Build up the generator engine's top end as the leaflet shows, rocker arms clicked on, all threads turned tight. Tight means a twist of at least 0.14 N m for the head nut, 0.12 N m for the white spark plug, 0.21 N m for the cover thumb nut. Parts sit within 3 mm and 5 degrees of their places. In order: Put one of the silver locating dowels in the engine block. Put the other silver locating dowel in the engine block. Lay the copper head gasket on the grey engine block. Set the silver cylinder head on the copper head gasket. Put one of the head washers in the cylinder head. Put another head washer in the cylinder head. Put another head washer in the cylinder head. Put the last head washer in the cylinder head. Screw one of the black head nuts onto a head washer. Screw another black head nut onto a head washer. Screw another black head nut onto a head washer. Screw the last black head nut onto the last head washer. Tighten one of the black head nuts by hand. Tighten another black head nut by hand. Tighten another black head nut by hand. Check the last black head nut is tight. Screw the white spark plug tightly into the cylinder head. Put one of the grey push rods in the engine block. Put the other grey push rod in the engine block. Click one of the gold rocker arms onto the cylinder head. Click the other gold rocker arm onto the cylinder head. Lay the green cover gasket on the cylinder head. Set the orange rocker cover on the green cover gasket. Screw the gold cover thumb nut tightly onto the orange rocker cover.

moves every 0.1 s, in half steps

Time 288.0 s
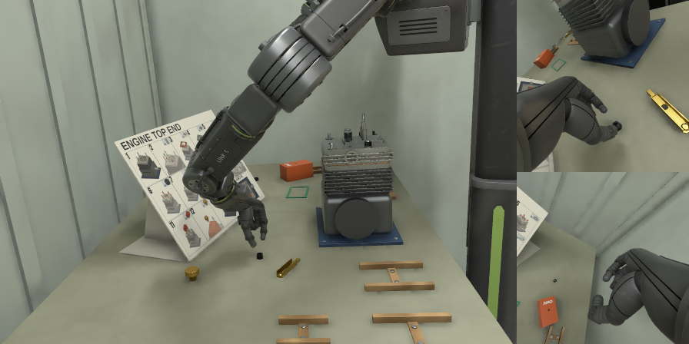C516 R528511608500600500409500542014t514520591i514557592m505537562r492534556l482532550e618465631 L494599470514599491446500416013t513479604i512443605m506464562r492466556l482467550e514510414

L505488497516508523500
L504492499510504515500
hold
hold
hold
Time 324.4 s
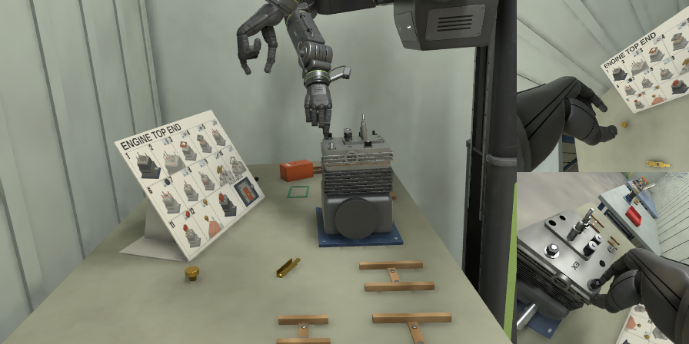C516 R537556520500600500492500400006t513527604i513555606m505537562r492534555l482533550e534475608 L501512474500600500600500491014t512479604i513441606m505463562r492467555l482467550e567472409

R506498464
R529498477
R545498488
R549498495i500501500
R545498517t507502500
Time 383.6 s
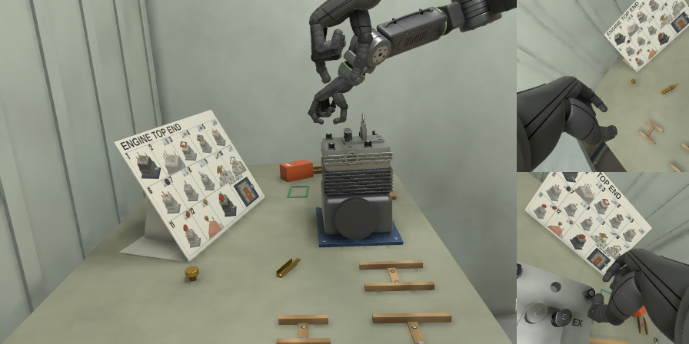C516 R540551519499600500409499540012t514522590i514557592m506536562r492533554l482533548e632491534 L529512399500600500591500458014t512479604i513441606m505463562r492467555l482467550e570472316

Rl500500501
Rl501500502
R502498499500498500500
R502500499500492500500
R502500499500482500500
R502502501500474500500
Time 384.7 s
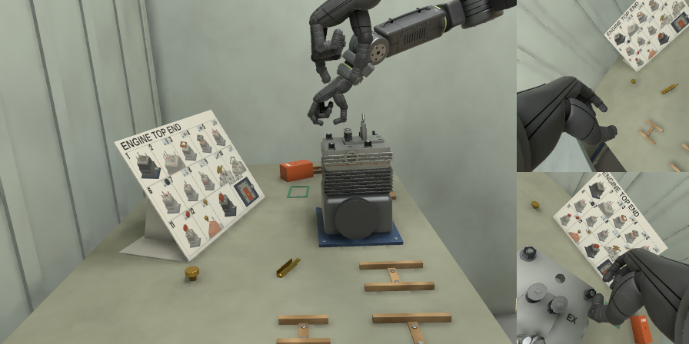C516 R540552518500600500401500512012t514522590i514557592m506536562r492533555l482533550e634489536 L529512399500600500591500458014t512479604i513441606m505463562r492467555l482467550e570472316

R502504501499460502500
R502502501499460502500
R502502501500460500500
R502502501500460500500
R502502499500460500500
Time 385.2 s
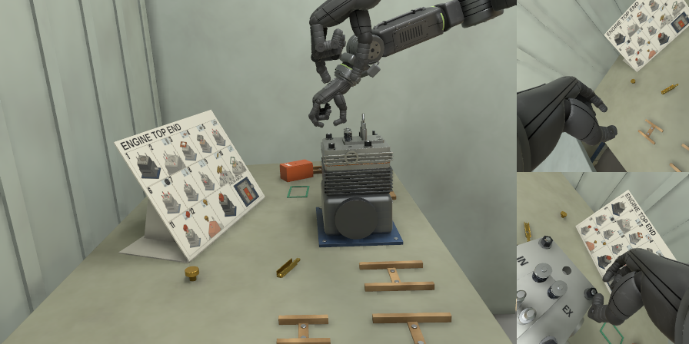C516 R540553519500600500401500485012t514522590i514557592m506536562r492533555l482533550e634488536 L529512399500600500591500458014t512479604i513441606m505463562r492467555l482467550e570472316

R502502499500460500500
R502502499500460500500
R502504499500460500500
R501504498499460502500
R500502500499460502500
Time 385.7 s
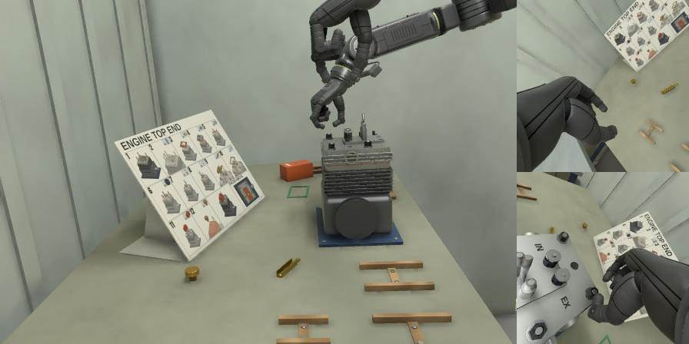C516 R540553518500600500409500458012t514522590i514557592m506536562r492533555l482533550e632491534 L529512399500600500591500458014t512479604i513441606m505463562r492467555l482467550e570472316

R502504501500460500500
R502504499500460500500
R502508499502466501500
R502514499500476500500
R502522499500486500500e483508487
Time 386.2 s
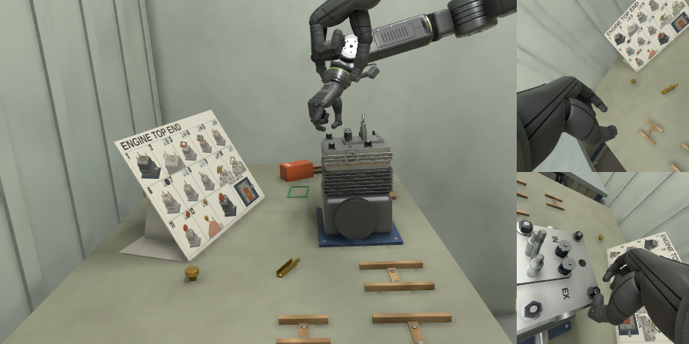C516 R540555518500600500422500437012t514522590i514557592m506536562r492533555l482533550e628494531 L529512399500600500591500458014t512479604i513441606m505463562r492467555l482467550e570472316

R502526501
R502520501
R502512501
hold
hold
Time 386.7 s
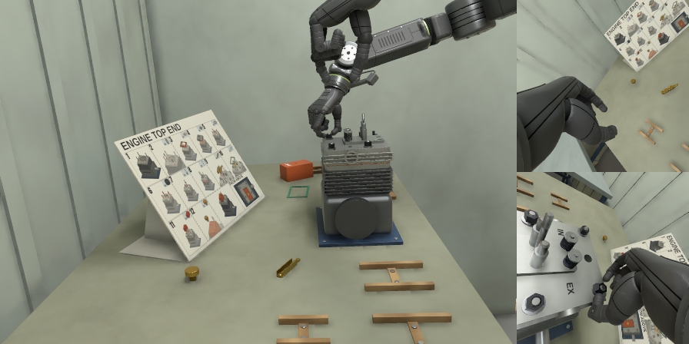C516 R540559518500600500424500435012t514522590i514557592m506536562r492533555l482533550e627495530 L529512399500600500591500458014t512479604i513441606m505463562r492467555l482467550e570472316

hold
Rt500502500i500497500
Rt500505500i501495500
hold
Ri501495500
Ri500495500
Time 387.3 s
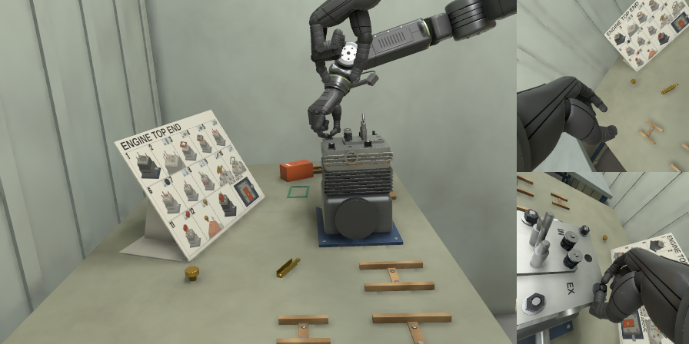C516 R540559518500600500424500435005t515526590i515552592m506536562r492533555l482533550e627495530 L529512399500600500591500458014t512479604i513441606m505463562r492467555l482467550e570472316

Rt500501500i500495500
Rt500502499i500496498
Rt502514492i503486490m500500498r500501498l500500498
Rt503523485i505479482m500500497r500500497
R504498499t504525482i506477480
Rt504527480i506475478m500500497r500500498l501500498
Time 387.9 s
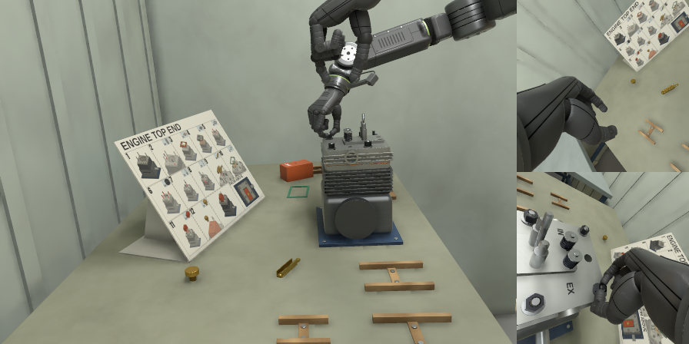C516 R539559518500600500424500435002t515528590i516549591m506536559r492533553l482533548e627495530 L529512399500600500591500458014t512479604i513441606m505463562r492467555l482467550e570472316

Rm500500497r500500498
Rr500500498l500500498
Rm500500497r500500498l500500498
hold
Ri507474477m500500498r500500498l500500498
hold
R502500499502502501500m500501498r500501498l500501498
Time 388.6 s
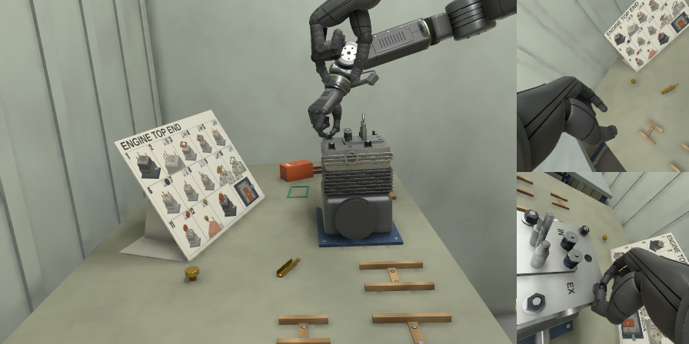C516 R540559519500600500424500435002t514529590i515550592m506536554r492533549l482533545e627495530 L529512399500600500591500458014t512479604i513441606m505463562r492467555l482467550e570472316

R502498501499514502500
R502498501500530500500
R501500502500542500500
R501500504500546500500r499501499l500501499
R501500504499548502500
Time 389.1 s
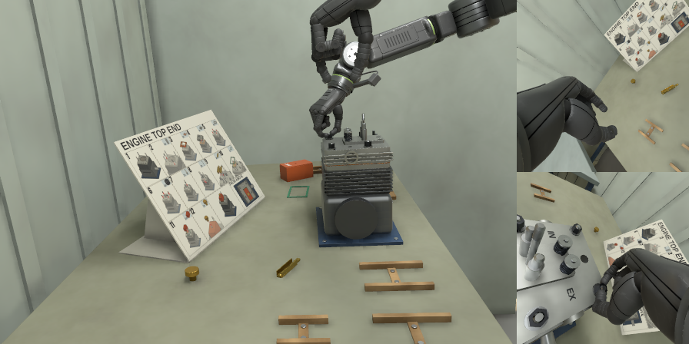C516 R540559518501600500415501448002t513529590i515550592m506537553r492534548l482534543e630494532 L529512399500600500591500458014t512479604i513441606m505463562r492467555l482467550e570472316

R500498506499548502500
R502498509499548502500
R502500509500548500500
R501500511500550500500e500478506
R503500511500550500500
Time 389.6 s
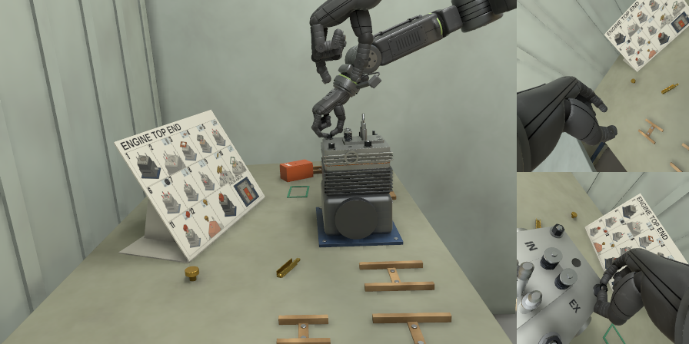C516 R540559518500600500402500481002t511529590i516550592m506537553r491535547l482535543e632490534 L529512399500600500591500458014t512479604i513441606m505463562r492467555l482467550e569472316

R505500512500550500500
R504500514500550500500
R506500514500552500500
R506500516500550500500t510526479r500501500
R506500516500538500500
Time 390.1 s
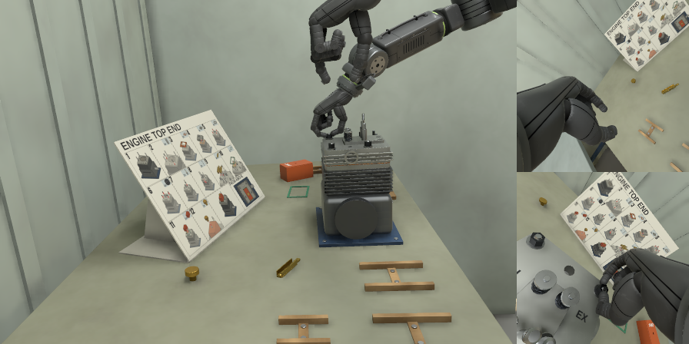C516 R540559518500600500401500513002t508529590i516550592m506537553r491535547l482535543e632490535 L528512399500600500591500458014t512479604i513441606m505463562r492467555l482467550e569472316

hold
Rt512526478
hold
hold
hold
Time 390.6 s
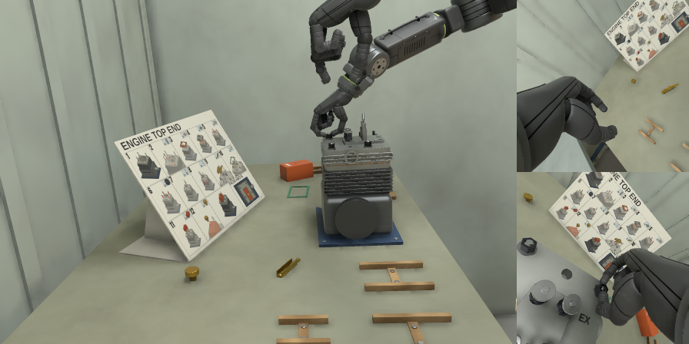C516 R540559518500600500402500522002t509529591i516550592m506537553r492536547l482535543e632491534 L528512399500600500591500458014t512479604i513441606m505463562r492467555l482467550e569472316

R506500510502480501500t507515491i502484490
R503500503502460501500t499500500i500499500
R503500503500462500500t499499500i500501500
R504500501500476500500t499498500i500502500
Rt500497500i500502500
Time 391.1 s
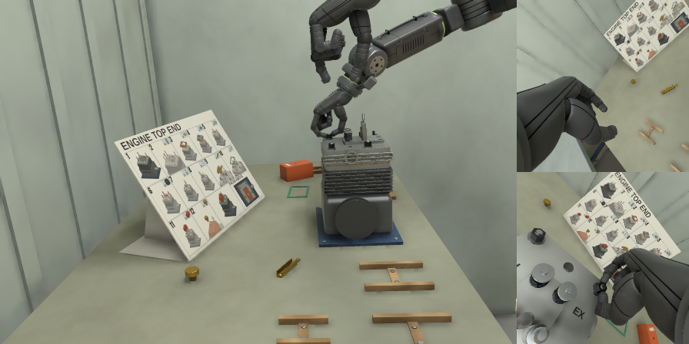C516 R540559519500600500400500505004t509528591i516551593m506537553r492536547l482535543e632490535 L529512400500600500591500458014t512479604i513441606m505463562r492467555l482467550e569472316

Rt500497500i500503500
Rt502495500i499505499m500499503r500500502l500499503
Rt503497500i498503499m500500505r500499503
Rt504499500i499501499m500500506r500498506l500498505
Rm500500505l500500503
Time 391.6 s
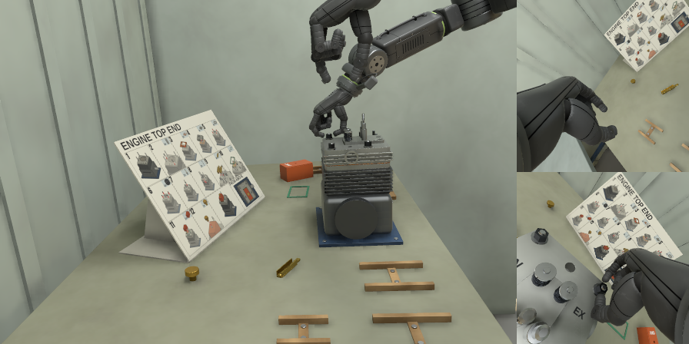C516 R540559519500600500400500503011t512523591i515556592m506537557r492535550l482534546e632490535 L529512399500600500591500458014t512479604i513441606m505463562r492467555l482467550e570472316

R502490501t502499500i500501500m500500504r500500503l500500503
R502476501m500500503r500500502
R504462499500498500500r500500502e500476506
R506454500l501500501
R519458497500492500500
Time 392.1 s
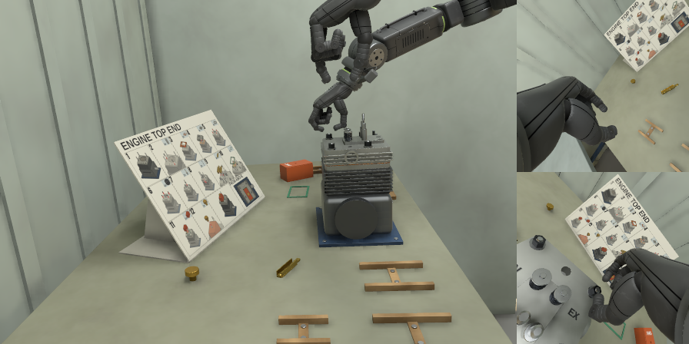C516 R540554519500600500400500502012t514522591i515557591m506537562r492534555l482534549e633487536 L529512399500600500591500458014t512479604i513441606m505463562r492467555l482467550e570472316

R539472494500484500500r500500501
R566486493500474500500l500499501
R588494491500464500500
R592496490500462500500
R581498491500468500500
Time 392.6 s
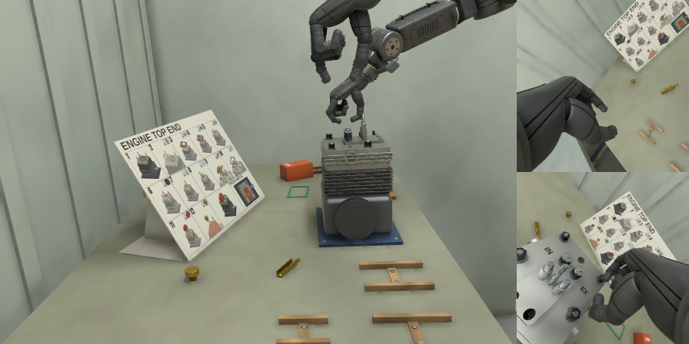C516 R552551518500600501401500485012t514522591i515557591m506537562r492534556l482533550e644484541 L529512399500600500591500458014t512479604i513441606m505463562r492467555l482467550e570472316

R558500493498478499500
R533500495498486499500
hold
hold
R502500499500500500500
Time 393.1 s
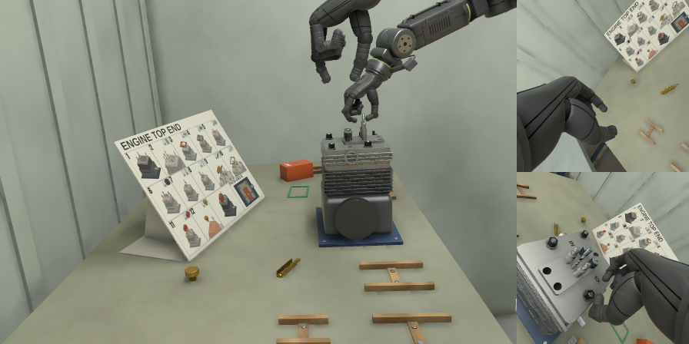C516 R559551517500600500403500475012t514522591i515557591m506537562r492534556l482533550e650483542 L529512399500600500591500458014t512479604i513441606m505463562r492467555l482467550e569472316

hold
hold
hold
R502502501500508500500
R504508501500516500500
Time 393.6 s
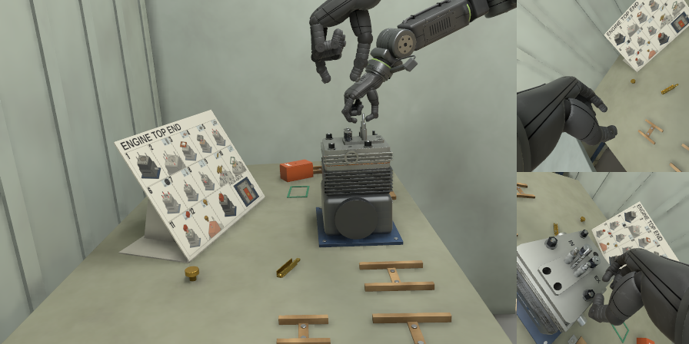C516 R559551517500600500403500476012t514522591i515557591m506537562r492534556l482533550e650483542 L529512399500600500591500458014t512479604i513441606m505463562r492467555l482467550e570472316

R504514501500524500500
R504518501500530500500
R502522499500528500500
R502524499500522500500e493510496
R502528499
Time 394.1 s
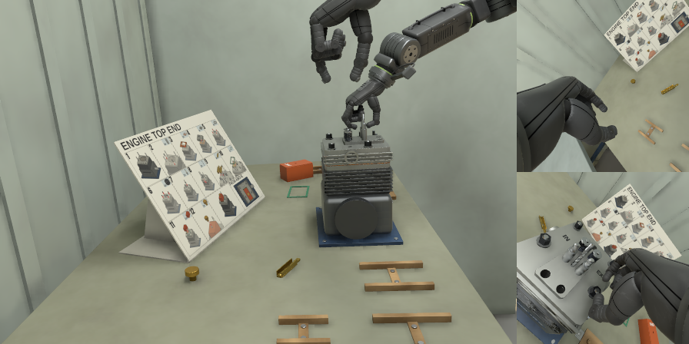C516 R559555517500600500400500494012t514522591i515557591m506537562r492534556l482533550e649486542 L529512399500600500591500458014t512479604i513441606m505463562r492467555l482467550e570472316

R502528501
R502522501
hold
R502504499
hold
hold
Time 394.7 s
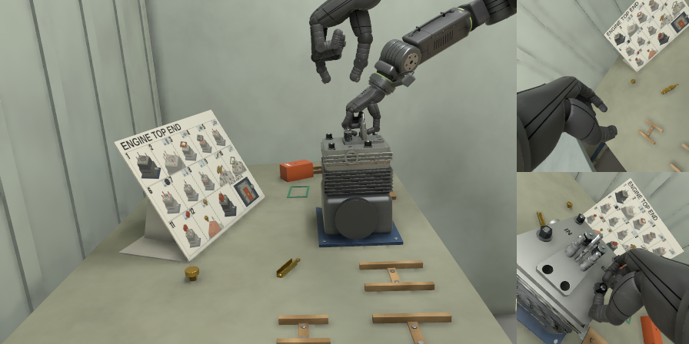C516 R559559517500600500400500496012t514522591i515557591m506537562r492534556l482533550e649487541 L529512399500600500591500458014t512479604i513441606m505463562r492467555l482467550e570472316

Rt501503500i500497500
Rt500505500i500495500
Ri500495500
Rt500503500i500495500
Ri500495500
Rt500499500i500499500
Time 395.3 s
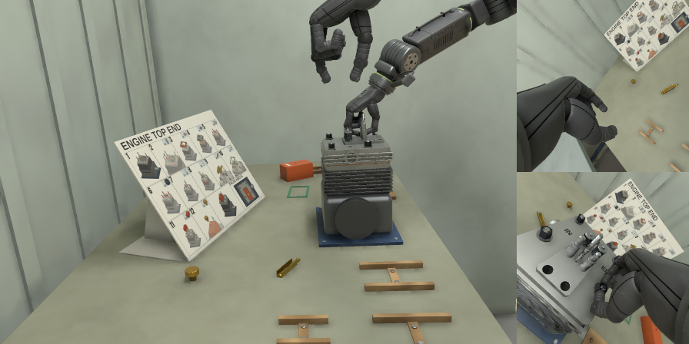C516 R559559517500600500400500496004t514527591i515550592m506537562r492534556l482533550e649487541 L529512399500600500591500458014t512479604i513441606m505463562r492467555l482467550e570472316

Rt501508495i502490494m500500499r500500499l500500499
Rt503519488i505481486m500500497r500500497l501500498
Rt504525481i506476479
Rt504525482i506477480m500500497l501501498
Rt505527481i507475479m500500497r500500498l501500498
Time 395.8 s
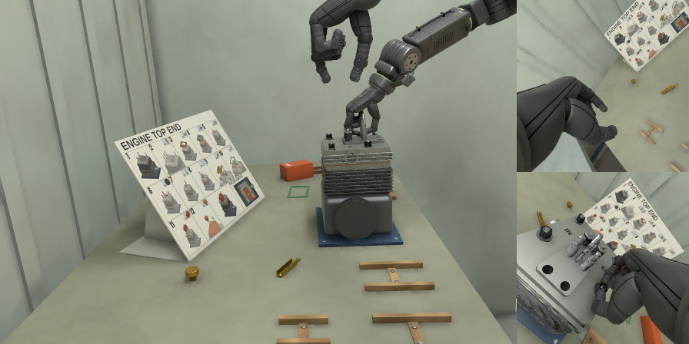C516 R559559517500600500400500496002t514528590i515550591m506537558r492534553l483533548e649487541 L529512399500600500591500458014t512479604i513441606m505463562r492467555l482467550e570472316

Rr500500498
Rt505526480i507474478m500500497r500500498l500500498
Rr500500498l500500498
hold
Rm500500498r500500498l500500498
hold
R500500500
Ri507474477m500501499r500501499l500501499
hold
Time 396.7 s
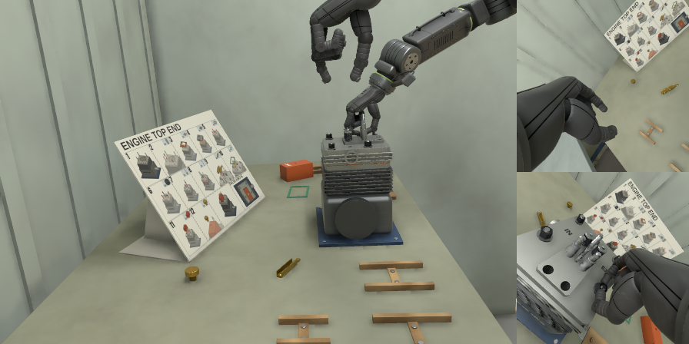C516 R559559517500600500400500496002t514529590i515550592m506538553r492534548l482534543e649487541 L529512399500600500591500458014t512479604i513441606m505463562r492467555l482467550e570472316

hold
R500502500500514500500
R501502502500530500500r499501499l500501500
R501502502500542500500
R501502504499548502500
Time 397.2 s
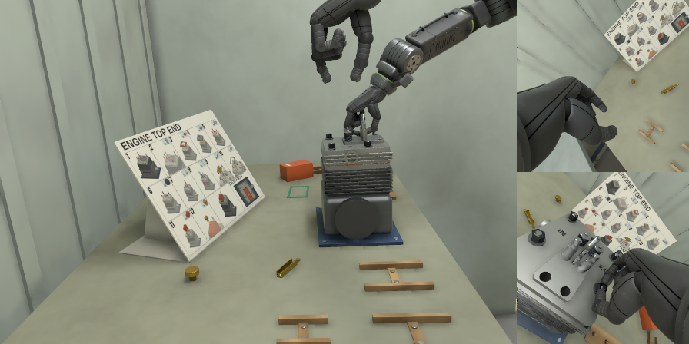C516 R559559517501600500401501510002t514529590i515550592m506538553r491535547l482535543e649489541 L529512399500600500591500458014t512479604i513441606m505463562r492467555l482467550e569472316

R503500505499550502500
R503500505499550502500
R504500507500550500500
R504500507500550500500
R506500508500550500500e479510492
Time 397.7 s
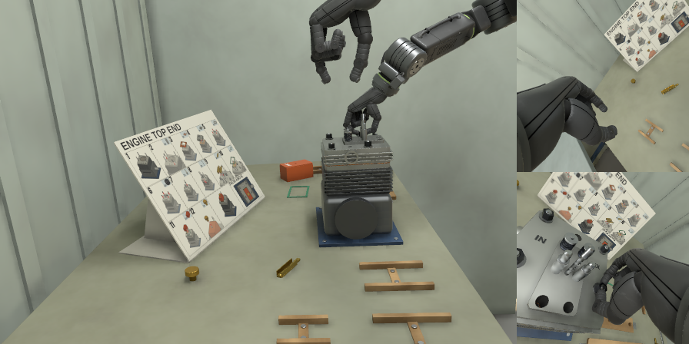C516 R559559517500600500408500539002t513529590i516550592m506538553r491535547l482535543e647493539 L529512399500600500591500458014t512479604i513441606m505463562r492467555l482467550e569472316

R506500508500550500500
R508500508500550500500
R509500507500550500500
R510502507500550500500
R510502507500548500500
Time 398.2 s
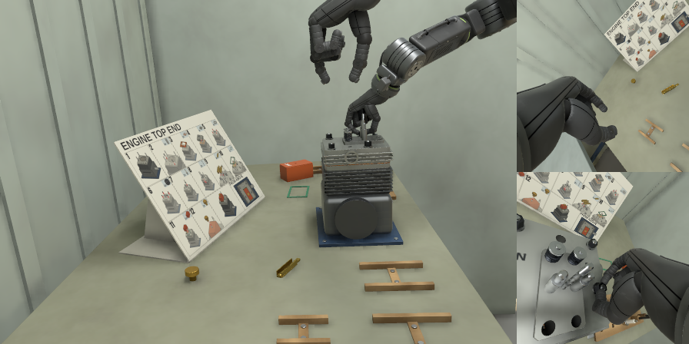C516 R560559517500600500426500567002t513529590i516550592m506538553r491535547l482535543e643495537 L528512399500600500591500458014t512479604i513441606m505463562r492467555l482467550e569472316

R510500507500536500500
hold
hold
R510500507500506500500
hold
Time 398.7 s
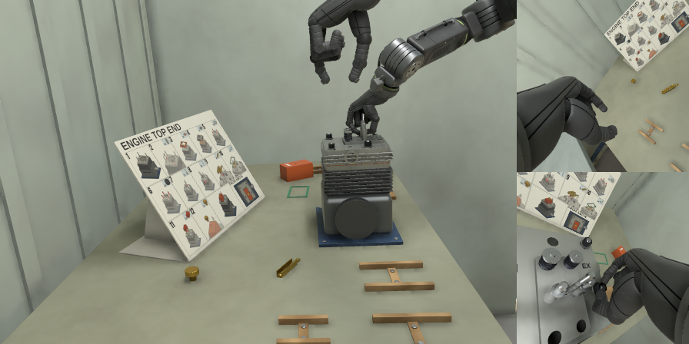C516 R560559517499600500436499577002t513529590i516550592m506538553r491535547l482535543e640497536 L528512399500600500591500458014t512479604i513441606m505463562r492467555l482467550e570472316

hold
R505502504500480500500t505521486i504478484r500501500
R500500500500460500500t502508496i501491496r500501500
R498500499500460500500t500499500i500501500r500499500
Rt499499500r500499500
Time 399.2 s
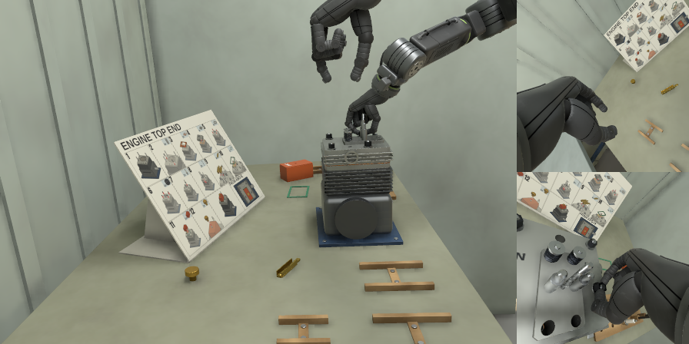C516 R560559517499600500425499566004t514528591i516550592m506538553r491535548l482535543e643496537 L529512400500600500591500458014t512479604i513441606m505463562r492467555l482467550e569472316

Rt499498500i500503500
Rt499498500i500503500
R502500501t500495500i500504500m500500501r500500501l500499501
Ri499503500m500499505r500500503l500499503
Rt501498500m500498506r500499503
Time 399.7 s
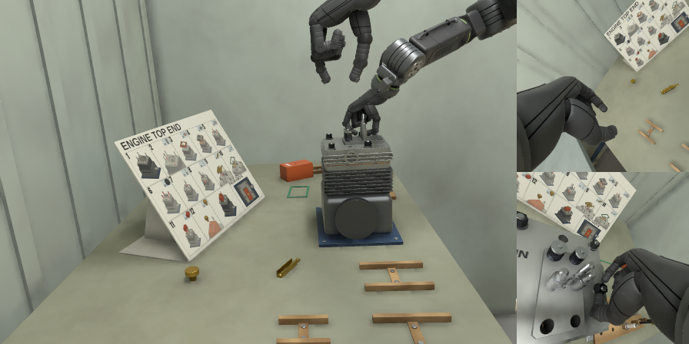C516 R559559517500600500423499564010t513523591i515555592m506538554r491535549l481534544e643496537 L529512399500600500591500458014t512479604i513441606m505463562r492467555l482467550e570472316

Ri499500500m500499506r500499505l501498503
Rt501501500m499500505l501498503
Rr500500504
R504500499t500501500r500500502
Rm500500501r500500502l500500501
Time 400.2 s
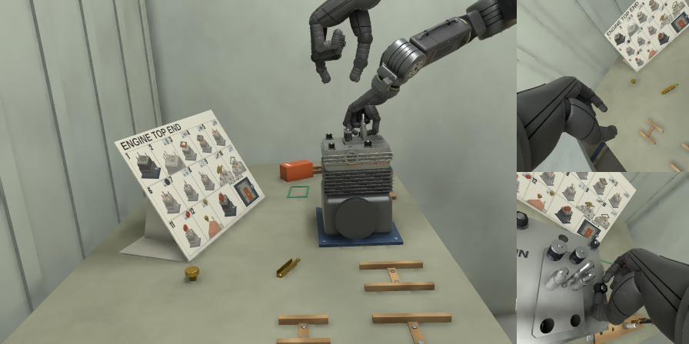C516 R559559517500600500423500564010t514523591i514555592m505537562r491534555l482532548e643496537 L529512399500600500591500458014t512479604i513441606m505463562r492467555l482467550e570472316

hold
R502498499
Rl500501501
hold
R502490501t500498500i500502500
R502474501e496480505
R502460501e496478505
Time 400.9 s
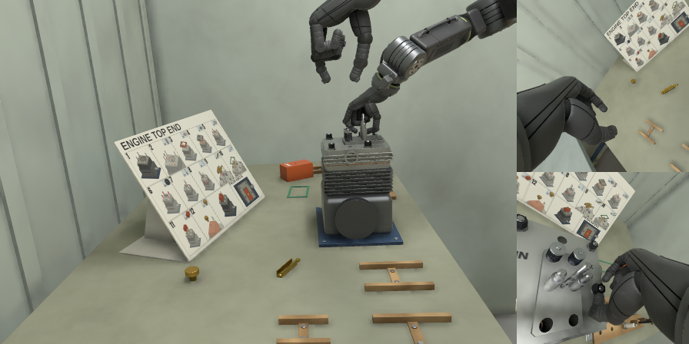C516 R559557517499600500423499564012t514522591i514557592m505536562r491534556l482533550e643495538 L529512399500600500591500458014t512479604i513441606m505463562r492467555l482467550e570472316

R502454499
R502460499
R502472499
hold
R502494501
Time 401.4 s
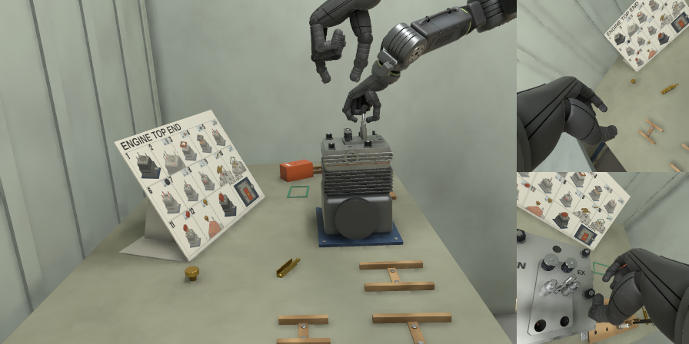C516 R560551517499600500423499564012t514522591i514557592m505536562r491534556l482533550e644492539 L529512399500600500591500458014t512479604i513441606m505463562r492467555l482467550e570472316

hold
hold
R502500501500492500500
R502502501500482500500
R502502501500474500500
R502502501500466500500
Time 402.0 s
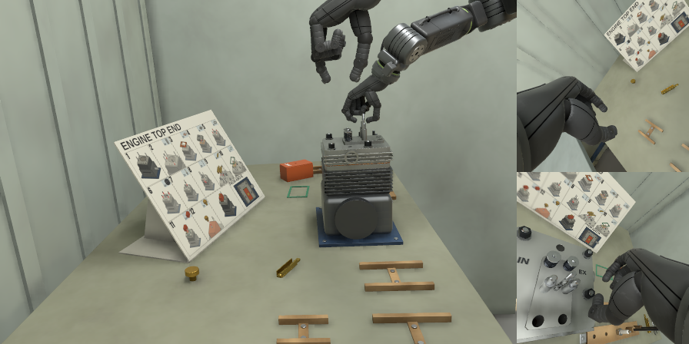C516 R559551517500600500417500556012t514522591i514557592m505536562r491534556l482533550e645491539 L529512399500600500591500458014t512479604i513441606m505463562r492467555l482467550e570472316

R502502499500462500500
R502504499500460500500
R502504501500460500500
R500504500500460500500
R500504500499460502500
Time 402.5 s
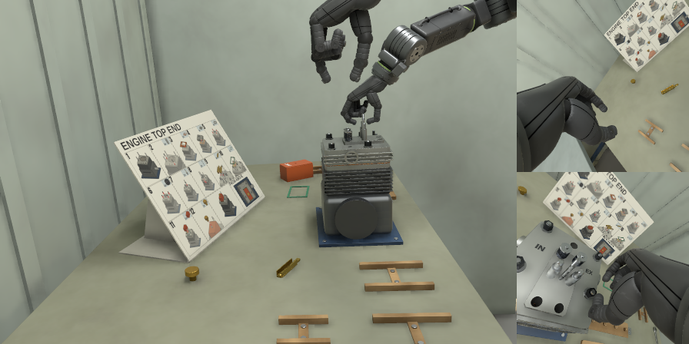C516 R559552517500600500405500531012t514522591i514557592m505536562r491534556l482533550e648490541 L529512399500600500591500458014t512479604i513441606m505463562r492467555l482467550e570472316

R502504501499460502500
R502502501499460502500
R502502499500460500500e503482505
R502502499500460500500
R502504501500462500500
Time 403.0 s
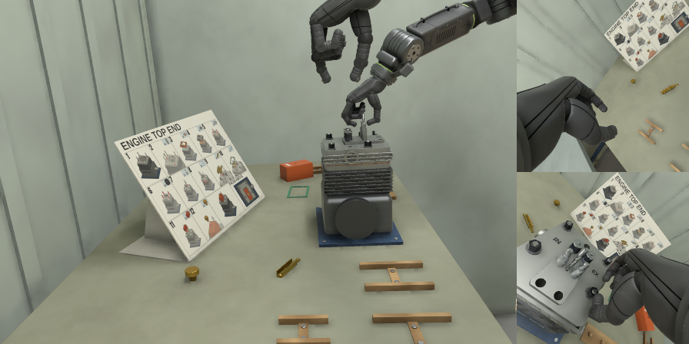C516 R559553517500600500400500504012t514522591i514557592m505536562r491534556l482533550e650487542 L529512399500600500591500458014t512479604i513441606m505463562r492467555l482467550e570472316

R502504501500460500500
R500504500500460500500
R501504498500460500500
R500504500499462502500
R500506500499470502500
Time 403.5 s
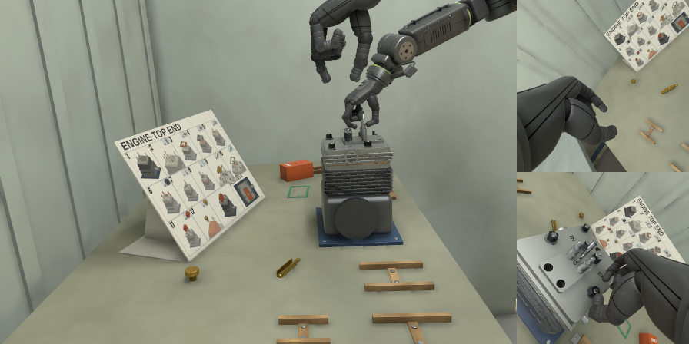C516 R559555517500600500403500477012t514522591i514557592m505536562r491534556l482533550e649485542 L529512399500600500591500458014t512479604i513441606m505463562r492467555l482467550e570472316

R502512501499478502500
R502522501
R502528499500494500500
R502522499
hold
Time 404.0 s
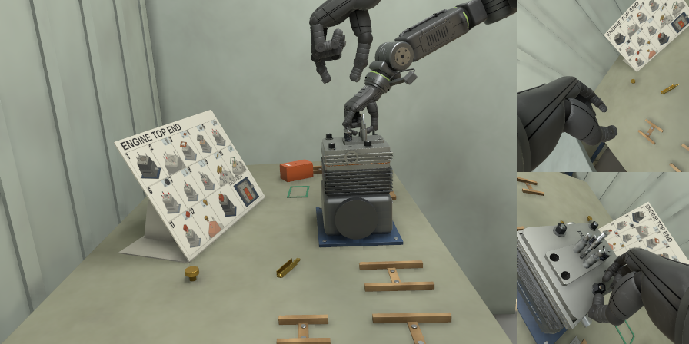C516 R559559517500600500405500470012t514522591i514557592m505536562r491534556l482533550e648487541 L529512399500600500591500458014t512479604i513441606m505463562r492467555l482467550e570472316

hold
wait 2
Rt500503500i500497500
Rt500505500i500495500
Ri500495500
Ri501494500
